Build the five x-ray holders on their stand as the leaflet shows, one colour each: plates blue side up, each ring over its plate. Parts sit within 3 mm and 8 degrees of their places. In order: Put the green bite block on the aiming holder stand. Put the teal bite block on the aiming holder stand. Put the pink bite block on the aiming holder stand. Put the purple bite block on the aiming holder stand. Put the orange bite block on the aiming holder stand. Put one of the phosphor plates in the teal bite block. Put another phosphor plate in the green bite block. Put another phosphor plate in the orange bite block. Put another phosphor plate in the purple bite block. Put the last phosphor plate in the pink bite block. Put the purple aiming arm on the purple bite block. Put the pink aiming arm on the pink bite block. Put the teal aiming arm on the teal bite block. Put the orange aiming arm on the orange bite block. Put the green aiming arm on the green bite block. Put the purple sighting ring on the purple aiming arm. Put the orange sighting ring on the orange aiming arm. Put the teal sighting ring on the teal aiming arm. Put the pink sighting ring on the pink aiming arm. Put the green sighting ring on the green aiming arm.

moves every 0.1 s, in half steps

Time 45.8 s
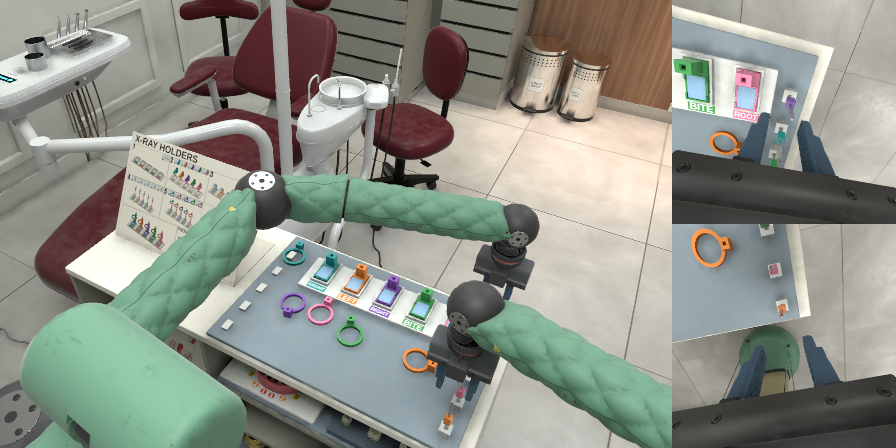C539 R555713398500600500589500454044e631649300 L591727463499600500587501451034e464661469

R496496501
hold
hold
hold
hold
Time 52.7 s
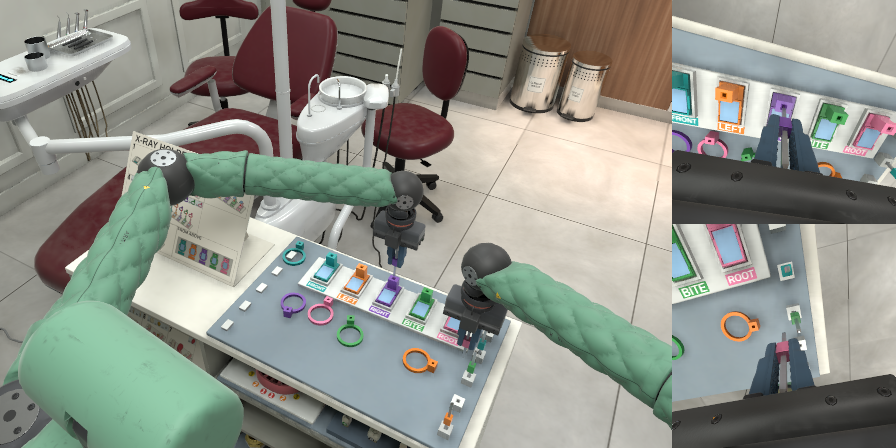C539 R569725437500600499588500452013e629651324 L538731498501600500588500453013e411661488

R517484620e470496602
R517496618502498499500e468506603
R517502618e464510604
R516510610e463518600
R514516603e462520592
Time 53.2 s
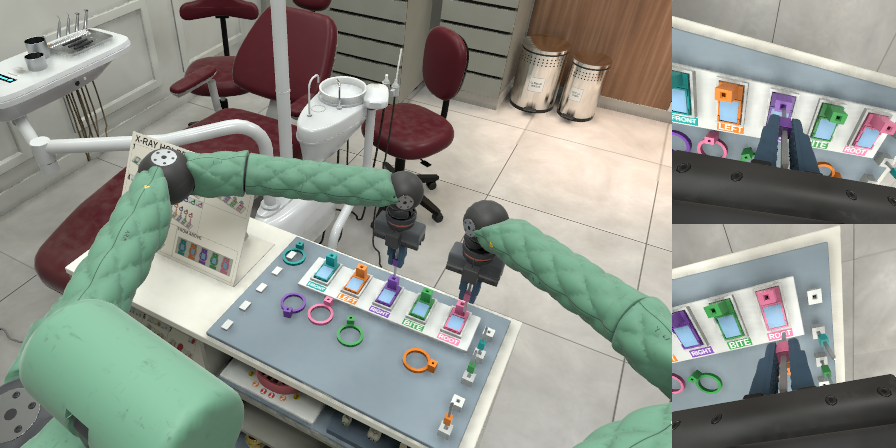C539 R575726467499600499588500453013e621650348 L538731498501600500588500453013e412661488

R511524580
R507528554
R503520524
R500506506
R499498498
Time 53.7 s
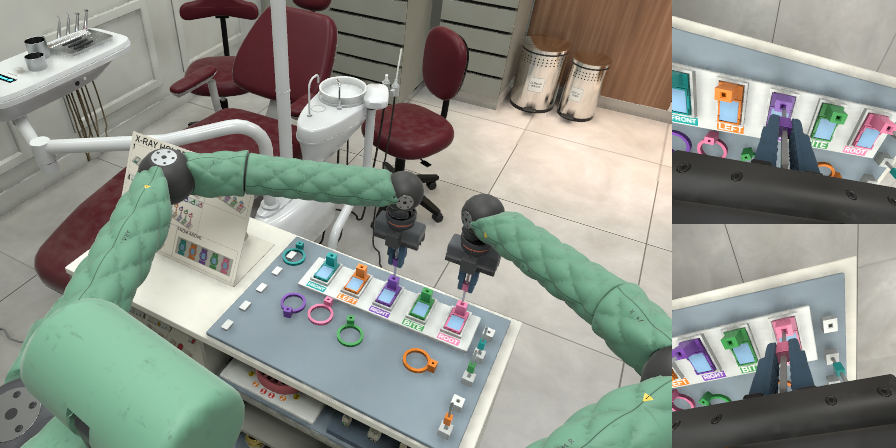C539 R577731477500600500588500453013e617653358 L538731497501600500588500453013e411661488

hold
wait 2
R497498499
hold
hold
R497504497502500499500 L497502499498498501500
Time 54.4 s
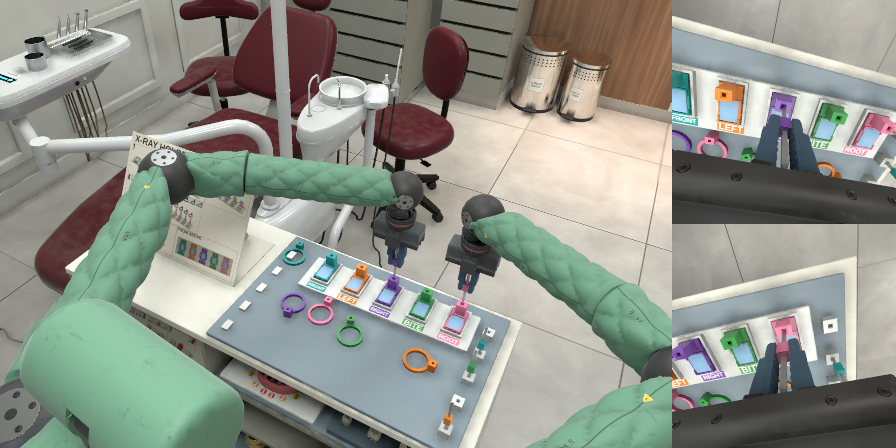C539 R577731477500600500588500453013e617653358 L538731498501600500588500453013e411661488

R497512497 L497510499496498499500
R499518498502500499500 L498518501
R500520500 L498520501
R498518501 L497518499
R498514501 L497514499
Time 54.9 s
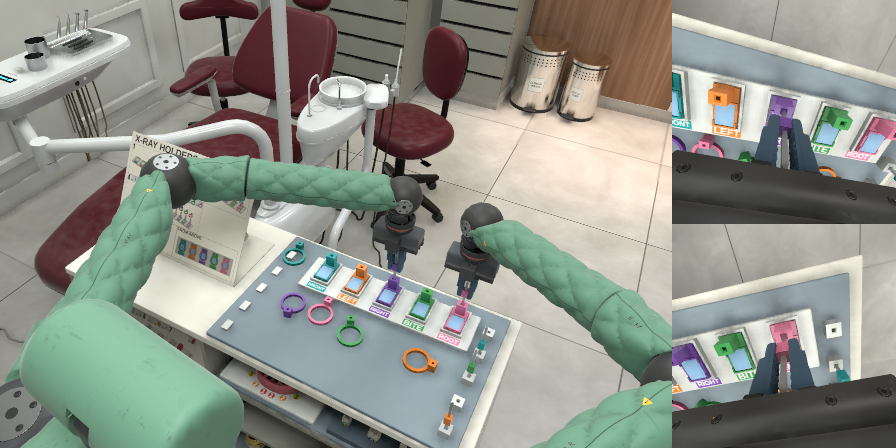C539 R577736477500600501588501453013e618656358 L538735498501600498588499453013e412664488

R497508499 L497510499
R497504499500500500513 L497506499500500500513
hold
hold
hold
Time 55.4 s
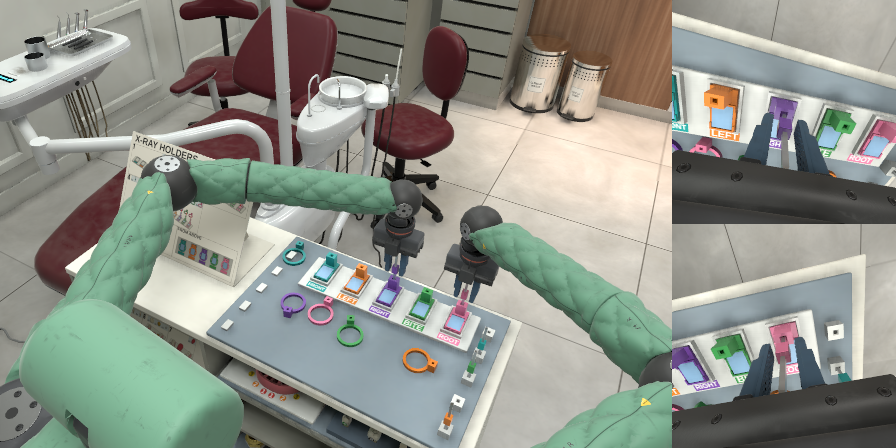C539 R577738477500600501588501453026e618657358 L538737498500600498588499453026e412666488

R497490499
R497462499
R497430499e490478509 L497490499
R497398499e489462506 L497466499e511492496
R497390490e491460499 L497436499e511478496
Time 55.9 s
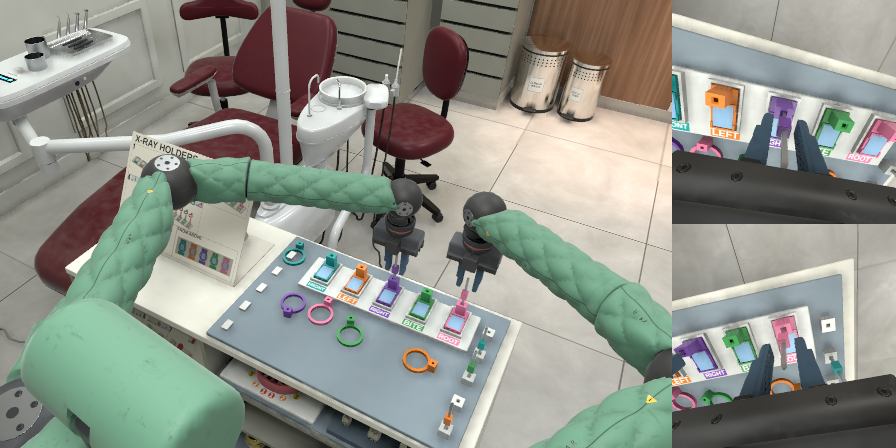C539 R577726477500600501588501453026e617651357 L538735498500600498588499453026e412664488

R501414451 L497408499e511468494
R506458408 L502400493500504500500e517466493
R512484379 L528424468500528500500e541480491
R514490365 L556456440500554500508e568496489
R513494362 L576488417500574500500e588512487
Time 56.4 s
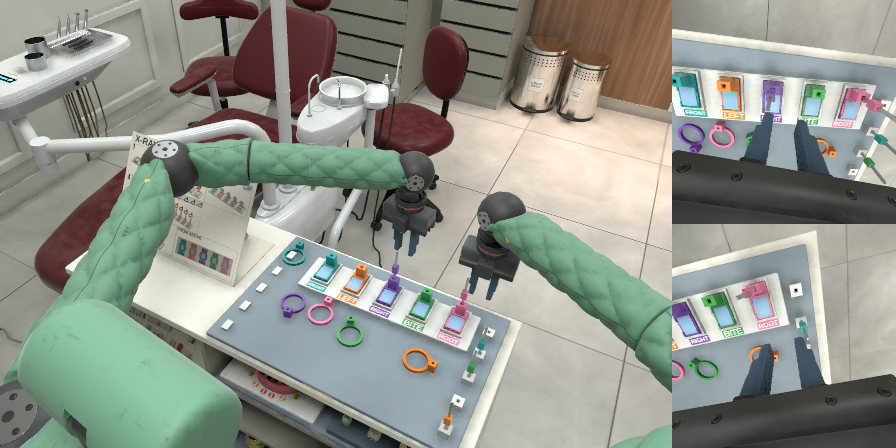C539 R579714454500600502588500453026e625646335 L544716491501600498578498437029e417655486

R513496362 L581500411502584499500e598518484
R511498362 L580508409502586499500e596520480
R508498361 L582512409502586499500e602526476
R508498367496498499500 L580514409502584499500e600528472
R507498378 L581518411500584500500e601530468
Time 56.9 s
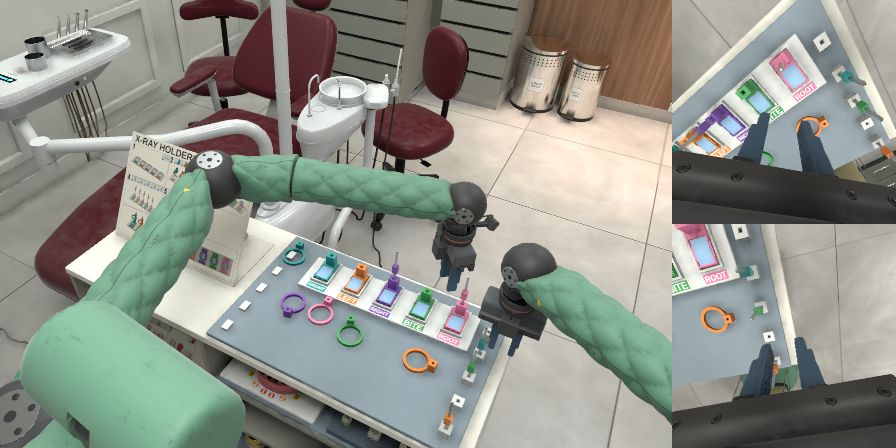C539 R582713418500600501589500454026e631651302 L566718467499600500511500401034e439658480

R505498398 L578524414499580498500e598534466
R504498421 L571528421501574497500e590532465
R501498456 L555530436501560497500
R497498484 L537528459499540498500
L517518480499522498500
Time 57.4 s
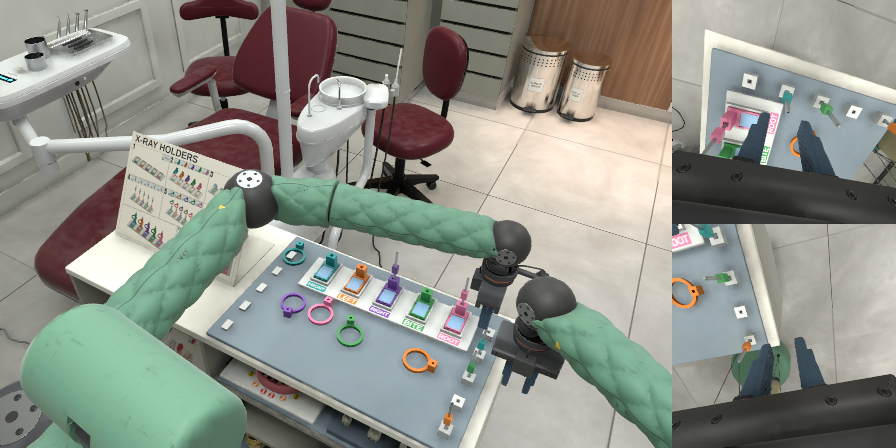C539 R583713401500600500589500454026e632656286 L582726449500600500454500411034e457664473

L504506492
hold
hold
hold
hold
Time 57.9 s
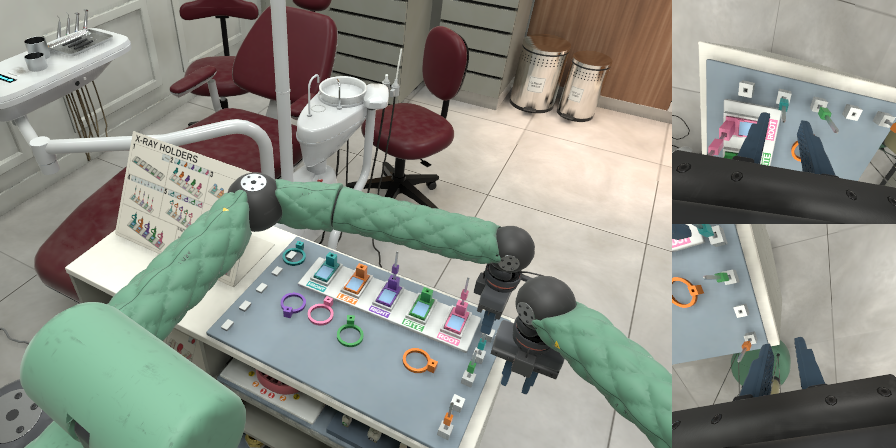C539 R583713401500600500589500454026e632656285 L583727448500600500451500413034e459665472

L496534499
L496568499e518546496
L496582499e518552496
Re502504506 L497566499e517542493
L497544497
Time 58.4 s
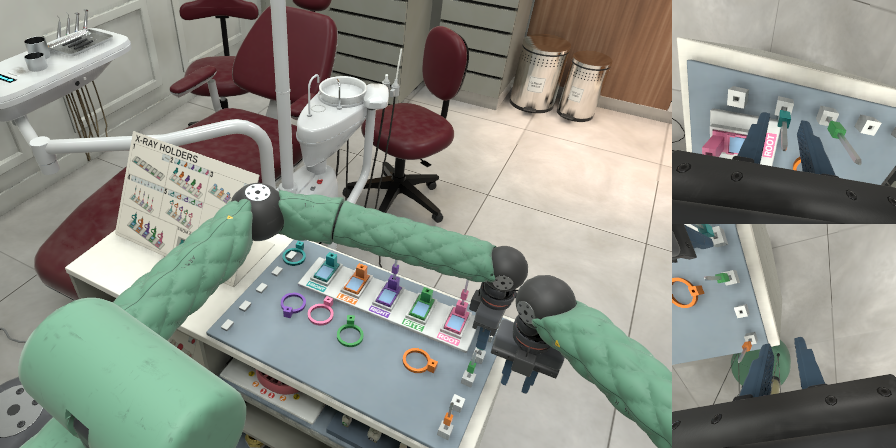C539 R583713401500600500589500454026e632655286 L583742448500600500451500413034e459672473

L497526497
L497506499
L496502499500498500475
L496500501
L498498501500500500500
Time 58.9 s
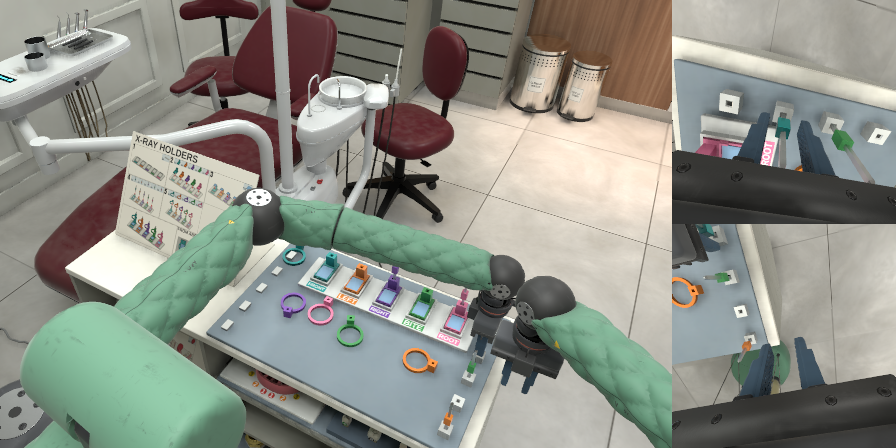C539 R583713401500600500589500454026e632656285 L583746448500600500452500412033e459674473

hold
hold
hold
R494498500500500500508 L497494499500500500495
R479504498 L497476499
R458514499500502500500 L497458499
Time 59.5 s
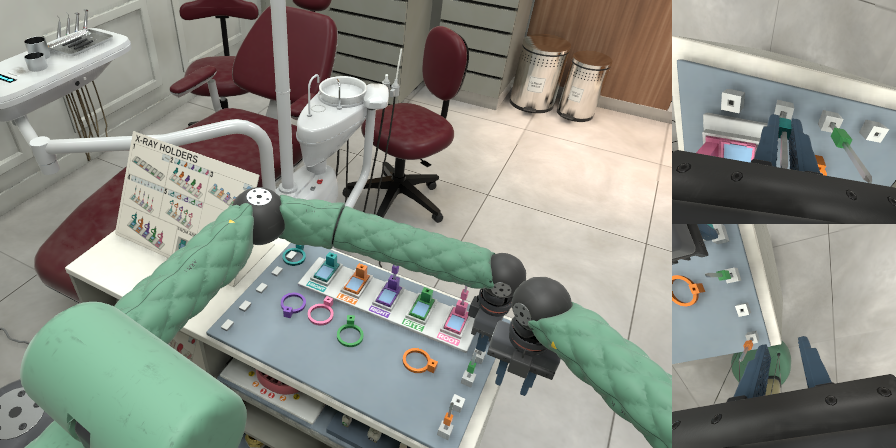C539 R580715401500600500589500454034e632656286 L583743448500600500451500413013e459674472

R437522499500504500500 L497446499
R422528500500504500500e499494551 L490448503
R416534501e499494557 L464452526e476480512
R418538501500504500500e498498559 L434460550e446482528
R435536500e499504549 L412468568e423490535
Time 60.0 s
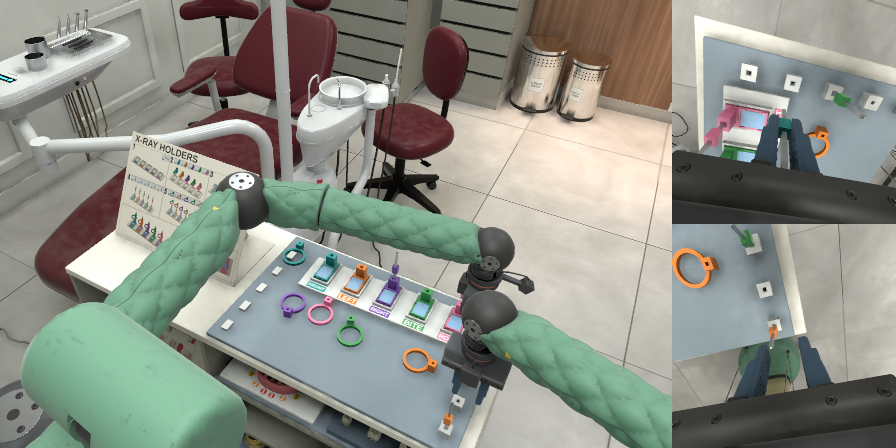C539 R561724402500600500587500451034e632654299 L575732455500600500451500413013e452667476

R456530499 L402476573500498500500e417502535
R476518497 L397480579e408502534
L399484578e410502529
L400486576e413502524
L399486578e410502520
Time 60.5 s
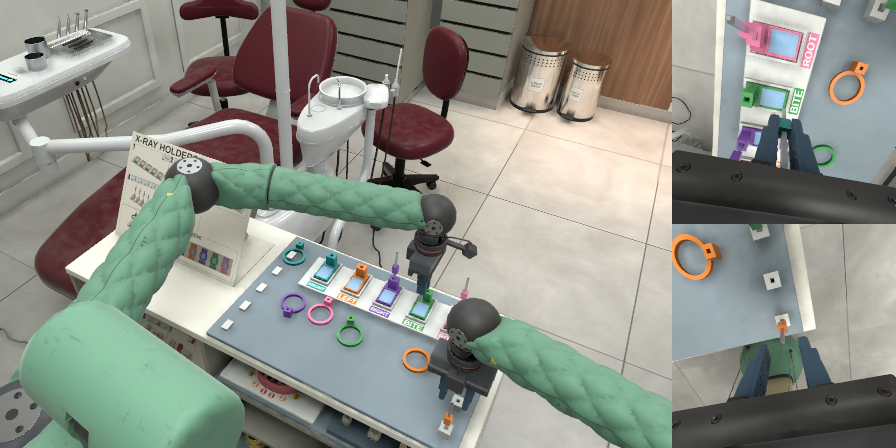C539 R557727402500600500587500450034e632654302 L549728476500600500452500412013e425665485

L397490579e413508517
L398492581500498500500e412510513
L397492579e417510510
L398492581e416510506
L399494578e425510503
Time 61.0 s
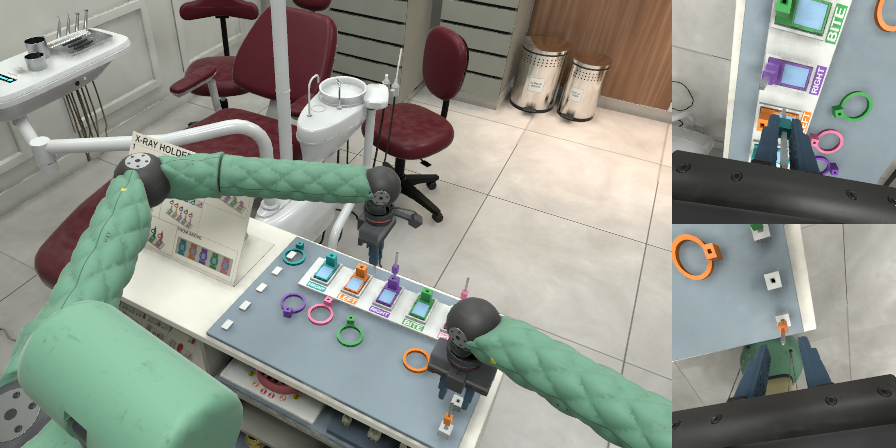C539 R557727402500600500587500450034e632654302 L523727498501600500453500412013e398665489

L398498576e427510500
L404502573500498500500e432512498
L411504570e442514497
L426514557e460518498
L447518538
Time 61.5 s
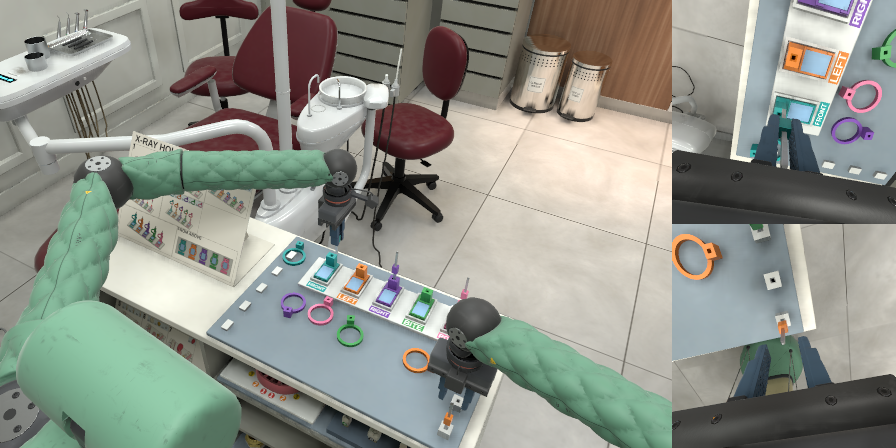C539 R557727402500600500587500450034e632654302 L501729516501600500454500411013e378667489

L473512519
hold
hold
hold
R496532501 L499502498
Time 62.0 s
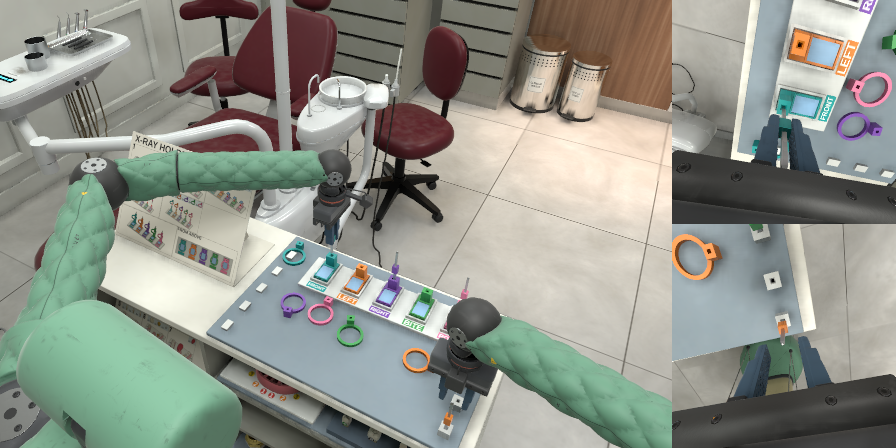C539 R557728402500600500587500450034e632654302 L499731518500600500454500411013e375668489

R496568501502502499500 L497510499499500498500
R498580501 L498518501
R497564499e501526523 L500520500
R497544499e498512521 L499520498
R497526497e500510515 L497516499
